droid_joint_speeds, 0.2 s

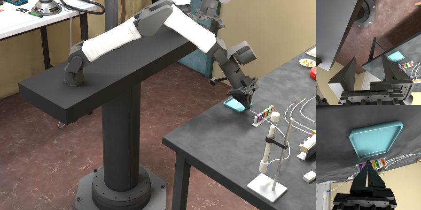R joints 39 60 65 18 107 49, 546 70 29, 64 14 -76, 17 94 31, 2. L joints 32 3 103 66 76 -14, 279 125 209, -1 -29 -96, 72 66 -21, 75. Camera 1080 -1165 898, -50 66 -56, 78 62 4

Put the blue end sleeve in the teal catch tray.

[0.25, 0.16, -0.40, 0.03, 0.40, 0.36, 1.00, 0.00, 0.00, 0.00, 0.00, 0.00, 0.00, 0.00]
